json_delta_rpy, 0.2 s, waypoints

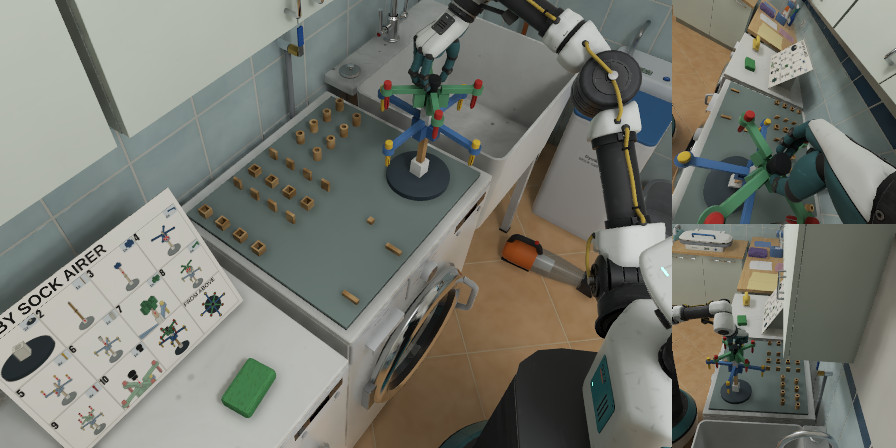R 386 -615 1161, 0 0 -100, 80 60 0, 31, tips 15 23 124, 24 68 125, 6 70 125, -10 40 66, -22 39 60. Base. Camera 463 367 1901, 8 -61 -79, -99 -13 0

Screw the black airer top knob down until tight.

{"arm": {"position": {"x": 0.2, "y": 0.8, "z": -0.1}, "rotation": {"roll": 0.1, "pitch": 0.1, "yaw": -1.3}, "grip": 0.26, "thumb": {"thumb_x": 0.0, "thumb_y": 1.5, "thumb_z": 0.0}, "index": {"index_x": -0.5, "index_y": -3.0, "index_z": 0.1}, "middle": {"middle_x": 0.0, "middle_y": -5.1, "middle_z": 0.0}, "little": {"little_x": 0.2, "little_y": 0.0, "little_z": 0.1}}, "base": {"forward": 0.0, "left": -0.1, "turn_left": 0.0}}
